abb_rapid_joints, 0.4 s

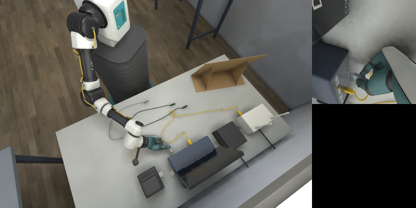R joints 14 37 82 66 -53 138, 583 -407 841, 88 47 -4, -2 -4 -100, 0, tips 17 38 125, 16 57 125, 7 45 63, -10 43 56, -22 42 51. Torso joints 342. Base. Camera 560 -522 1682, -18 34 -92, 88 48 1
MoveAbsJ [14.3,37.0,82.3,66.1,-53.4,137.9], vmax, fine, tool0;
g_MoveTo 0.0;
Set_thumb [16.8,37.9,124.5];
Set_index [15.9,57.4,125.2];
Set_middle [6.7,45.4,63.3];
Set_ring [-9.9,42.8,56.1];
Set_little [-22.0,41.7,51.5];
Set_torso [342.0];
Set_base [0.0,0.0,0.0];

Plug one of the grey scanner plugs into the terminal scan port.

MoveAbsJ [15.8,36.6,80.2,66.6,-53.5,136.2], vmax, fine, tool0;
Set_thumb [18.0,45.5,122.2];
Set_index [16.9,50.0,123.3];
Set_middle [6.7,45.4,63.5];
Set_ring [-10.2,42.2,56.3];
Set_little [-21.2,41.3,51.3];
Set_base [0.1,0.0,0.0];
